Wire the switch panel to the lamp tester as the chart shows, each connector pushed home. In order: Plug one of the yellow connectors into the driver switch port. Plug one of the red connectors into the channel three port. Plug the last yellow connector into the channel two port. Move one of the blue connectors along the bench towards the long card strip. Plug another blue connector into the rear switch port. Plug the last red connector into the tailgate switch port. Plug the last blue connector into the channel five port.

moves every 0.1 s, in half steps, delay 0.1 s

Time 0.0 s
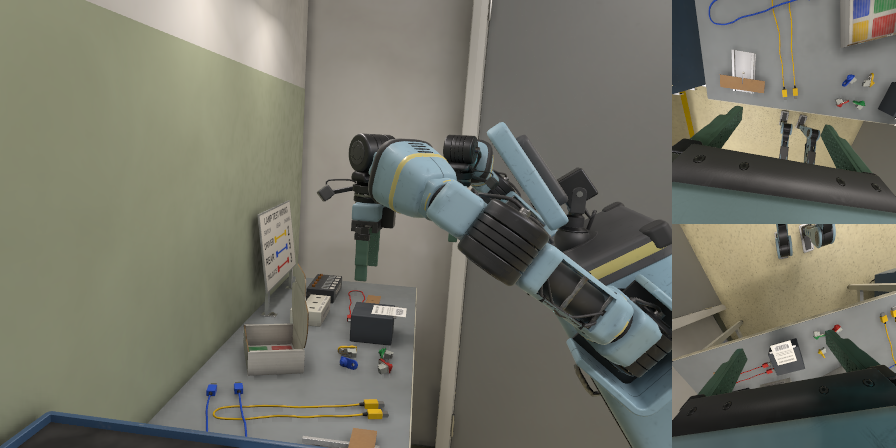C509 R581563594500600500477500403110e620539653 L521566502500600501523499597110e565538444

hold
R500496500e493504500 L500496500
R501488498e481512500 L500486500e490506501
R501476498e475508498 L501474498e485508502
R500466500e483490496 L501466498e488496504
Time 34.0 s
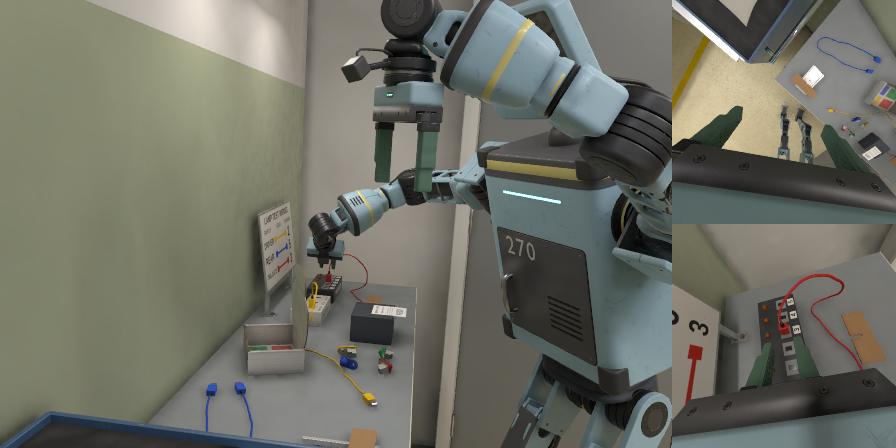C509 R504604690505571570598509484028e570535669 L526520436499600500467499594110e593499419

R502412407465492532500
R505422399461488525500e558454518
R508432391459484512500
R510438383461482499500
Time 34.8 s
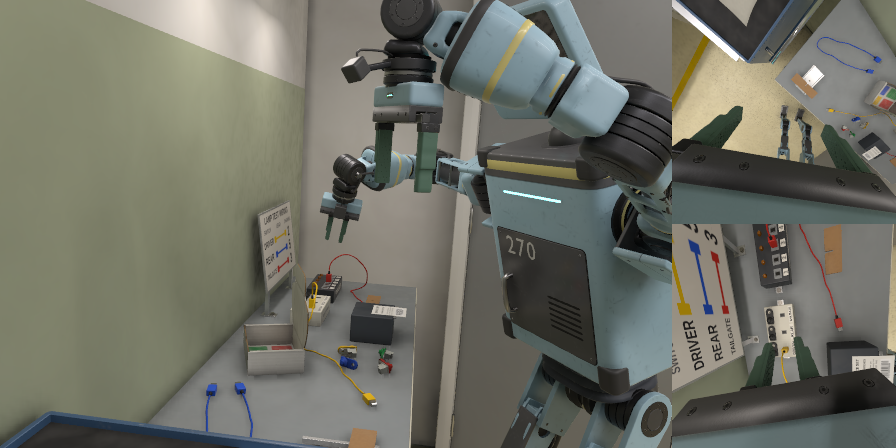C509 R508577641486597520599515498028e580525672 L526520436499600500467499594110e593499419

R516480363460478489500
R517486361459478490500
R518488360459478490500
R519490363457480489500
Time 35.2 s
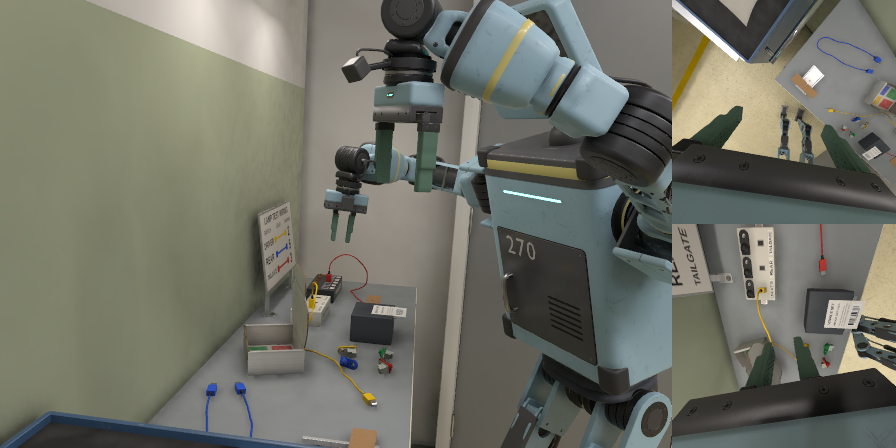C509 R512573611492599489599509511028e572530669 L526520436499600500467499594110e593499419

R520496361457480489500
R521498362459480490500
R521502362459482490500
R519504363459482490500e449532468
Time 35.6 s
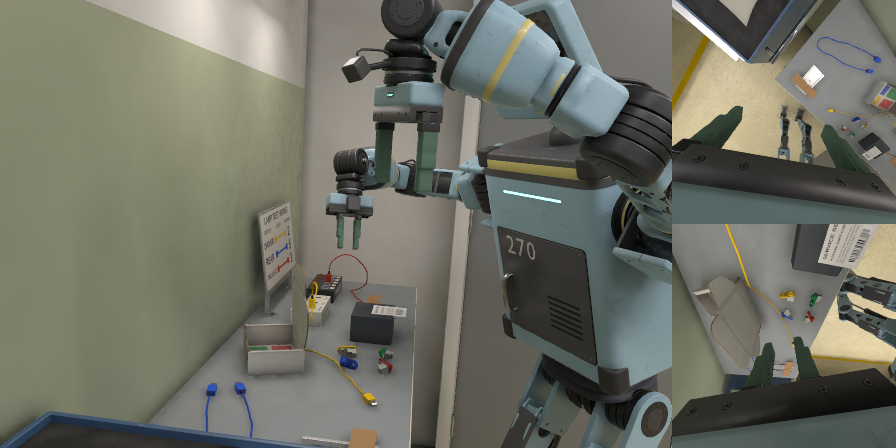C509 R516572581503591460597507523028e561537664 L526520436499600500467499594110e594499419

R519510365459484490500
R519512365460486491500
R519520370460488491500
R518528371464488494500
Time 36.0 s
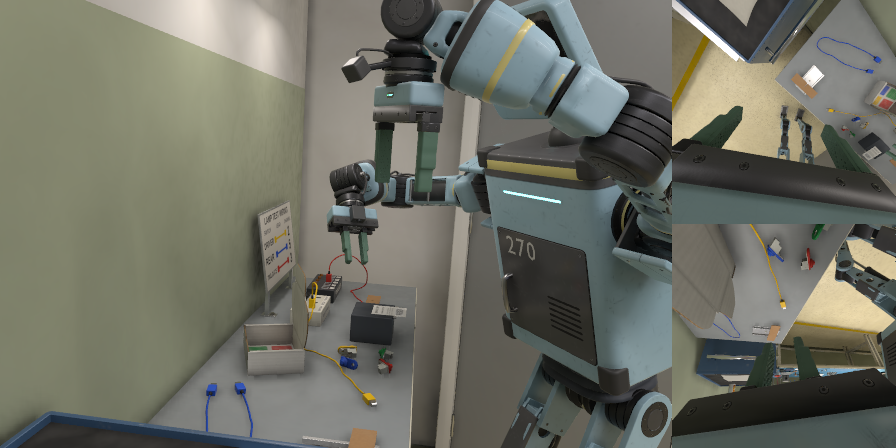C509 R521575553515576436594509532028e550546654 L526520436499600500467499594110e593499419

R518542379474490493500
R517558388487494494500
R513580404505496496500
R509600425523498498500e457538416
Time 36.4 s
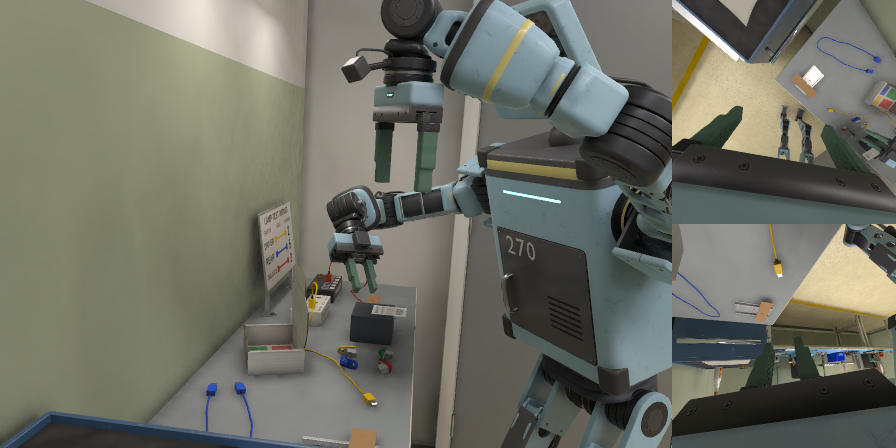C509 R524588528522569431593508537028e540559638 L526520436499600500467500594110e593499419

R506614449531498500500e467530422
R505618470531500500500e481532436
R504602486519500500500e496532462
R502578494
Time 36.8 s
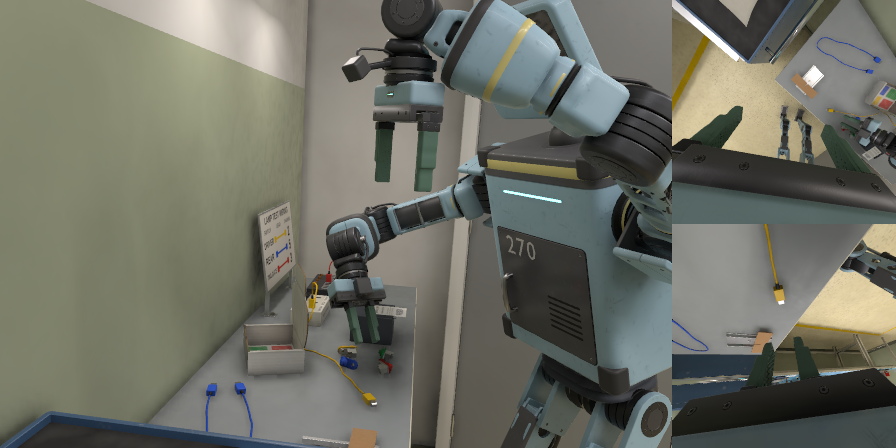C509 R525612520523581445592500539028e535566624 L526520436499600500467499594110e593499419

R500550500
R500526500
R500512500
hold
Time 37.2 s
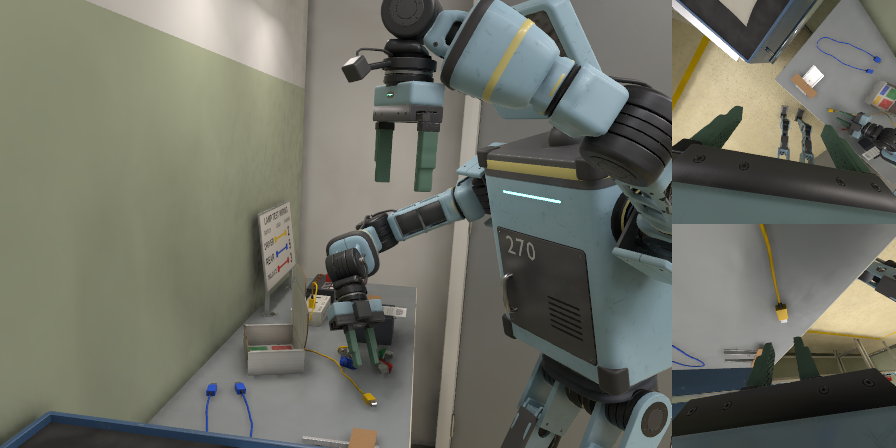C509 R525619520523581446592500539028e536569623 L526520436499600500467499594110e593499419

hold
R500500500
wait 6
R498498499
hold
hold
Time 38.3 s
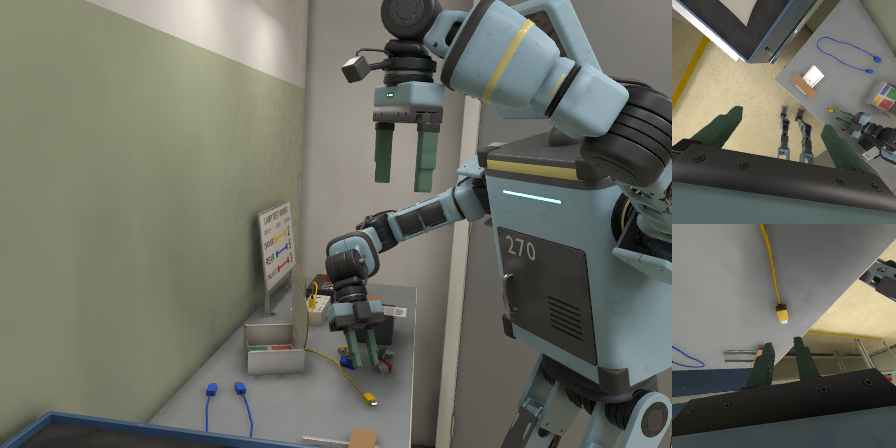C509 R525619520523581446592500539028e536569623 L526520436499600500467499594110e593499419

hold
R506526494502502501500
R511552490503506502500
R510564492
R505560496502504501500
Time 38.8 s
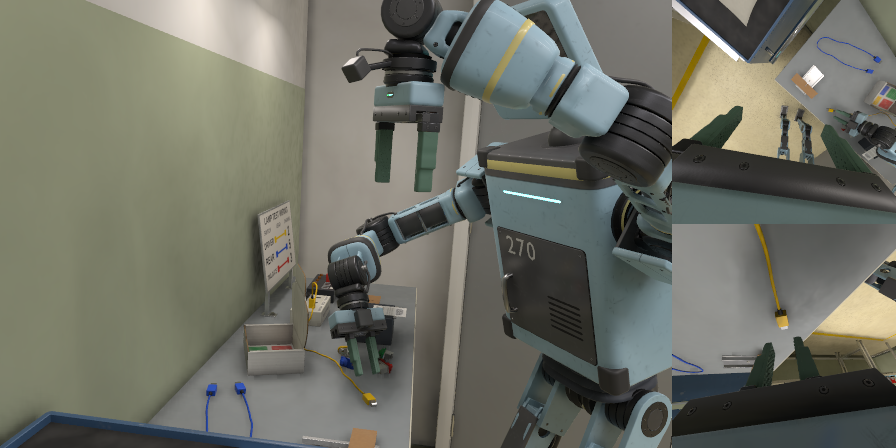C509 R526626519521582446593500536028e538573621 L526520436499600500467499594110e593499419

R504544498
R500526500
R497514501
hold
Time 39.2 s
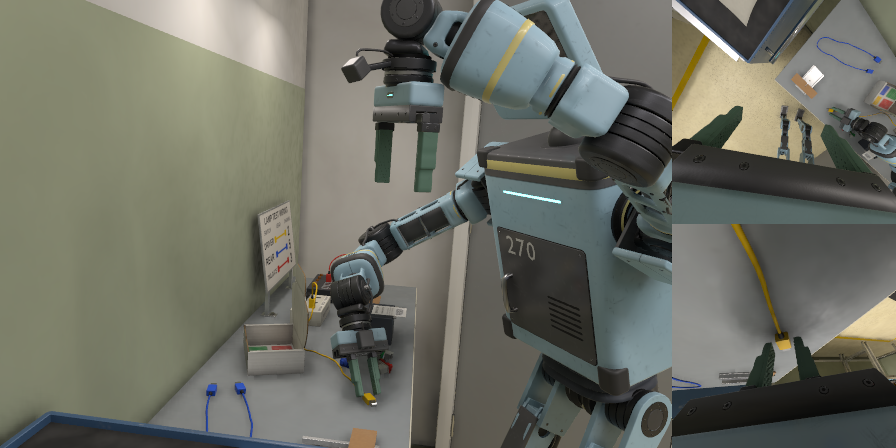C509 R527635518520582446594500535028e539576620 L526520436499600500467499594110e593499419

hold
hold
R501504503498500499500
R500508504497500498500
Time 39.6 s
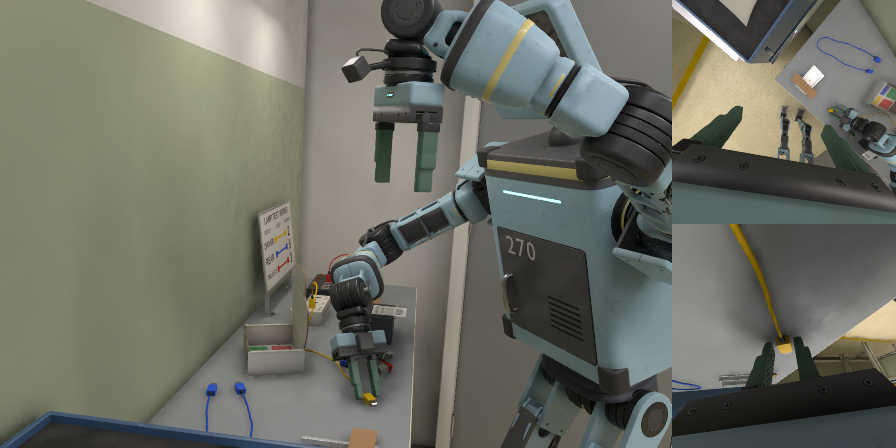C509 R527636519520582446594500535028e539576620 L526520436499600500467499594110e593499419

R500508504
hold
hold
R498504503502500501472
hold
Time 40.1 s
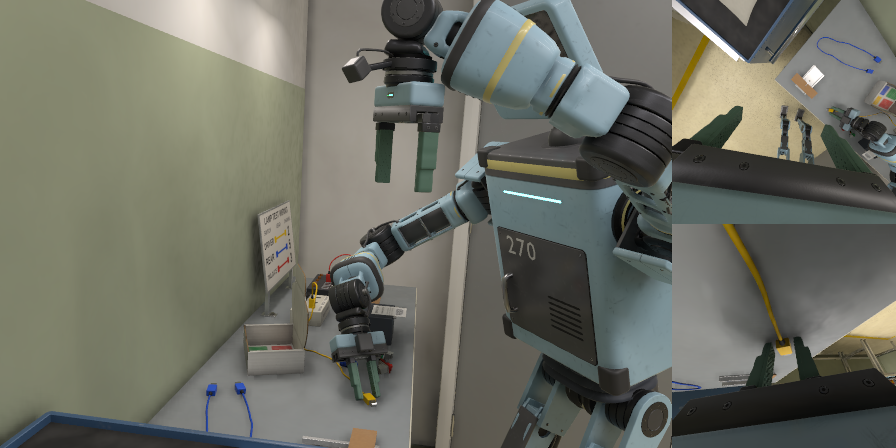C509 R527636519521581445594500535028e540577621 L526520436499600500467499594110e593499419

hold
R497504501500500500500
hold
hold
